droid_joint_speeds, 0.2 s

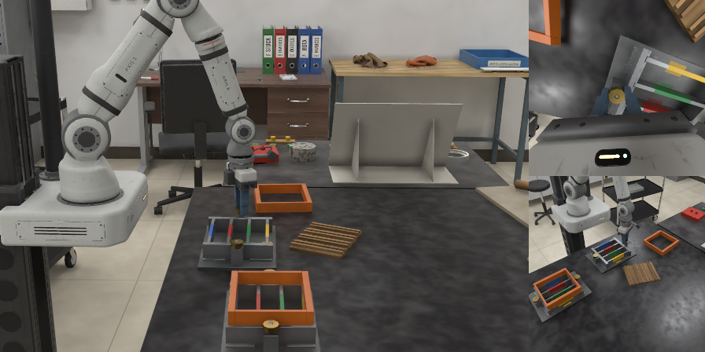R joints -17 30 131 0 19 -8, 436 116 70, 1 0 -100, 42 -91 0, 27. Torso joints 534. Base. Camera 543 -1612 719, -3 95 -31, 100 3 1

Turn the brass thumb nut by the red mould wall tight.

[0.00, -0.01, 0.02, 0.01, -0.03, 2.22, 1.00, 0.000, 0.000, 0.000, 0.00]
